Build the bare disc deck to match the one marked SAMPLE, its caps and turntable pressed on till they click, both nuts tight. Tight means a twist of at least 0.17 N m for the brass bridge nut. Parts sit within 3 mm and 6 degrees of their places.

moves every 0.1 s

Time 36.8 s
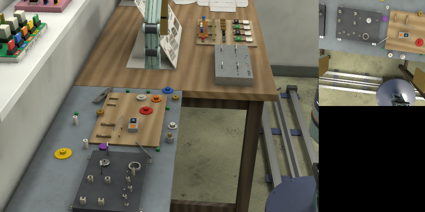C532 R500605479500600500511500599176e588454522

hold
B500502500
B500509500
B500518500
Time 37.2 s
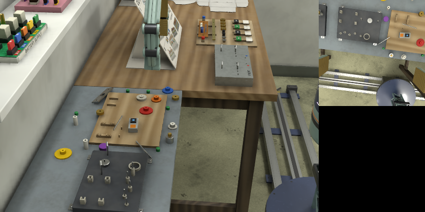C532 R500605477500600500511500599176e588454521

B500527500
B500534500
B500541500
B499549500
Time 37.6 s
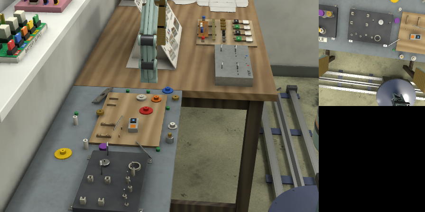C532 R498605461500600500511500599176e587454507

B499555500
B500559500
B500562500
B500564500
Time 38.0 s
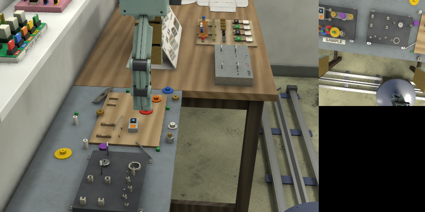C532 R496605439500600500511500599176e584454482

B500566500
B500567500
B499566500
B499563500
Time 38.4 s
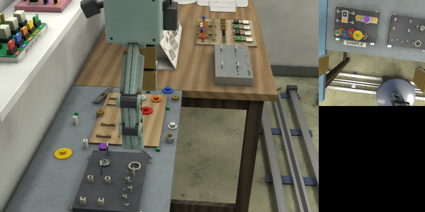C532 R493605410500600500511500599176e581454454

B500560500
B500556500
B500550500
B500544500
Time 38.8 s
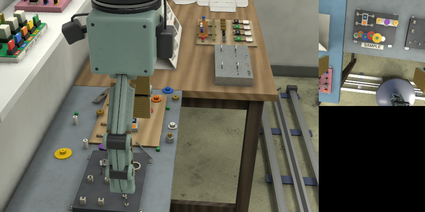C532 R490605384500600500511500599176e578455429

B500537500
B500529500
B500520500
B500511500
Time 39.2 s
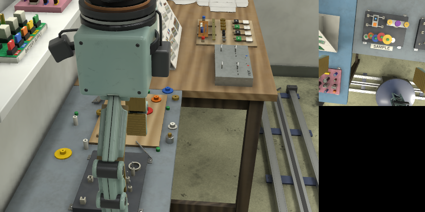C532 R489605373500600501511499599176e577455416

hold
hold
R500501506500500500500 B500500500
R501502514
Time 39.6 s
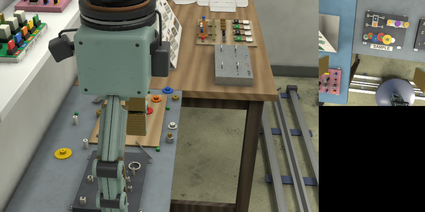C532 R489605374500600501511499599176e577454416

R502505532
R504507549
R504508560
R504509562
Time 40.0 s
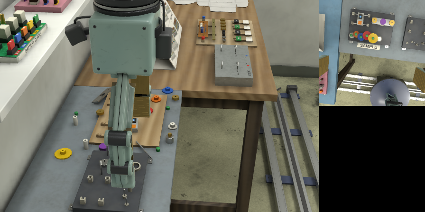C532 R490608395500600499511501599176e578452425

R503509563
R503509563
R504509563
R505509564
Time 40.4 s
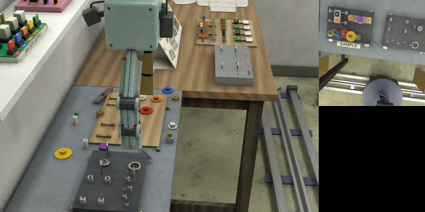C532 R492612422500600498511502599176e579450438

R504509564
R504509564
R504510563
R504510563
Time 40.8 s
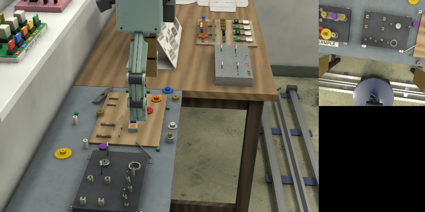C532 R494616450500600498511502599176e578449450

R503510563
R504509564
R504509564
R504509564
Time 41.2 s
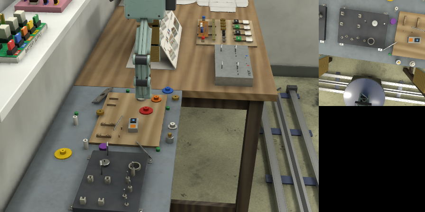C532 R495620473500600498511502599176e576450463

R503510564
R504510563
R504510564
R503510564
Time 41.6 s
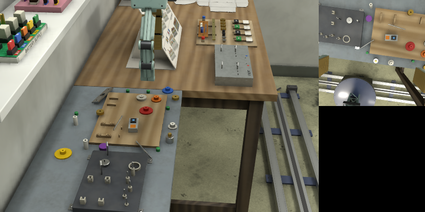C532 R497624504500600498511502599176e574453477

R503510564
R503510563
R503509561
R503509556
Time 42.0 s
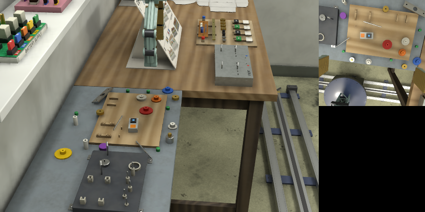C532 R498629530500600498511502599176e571458492

R502506540
R501503522
R500501508
R500500502502500500500
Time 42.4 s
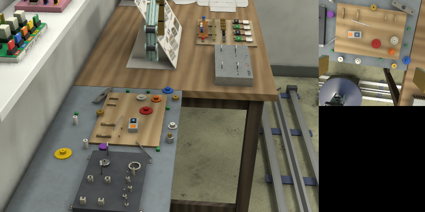C532 R499630539500600499511501599176e571461499

hold
hold
R500501500
R500504500e500504499
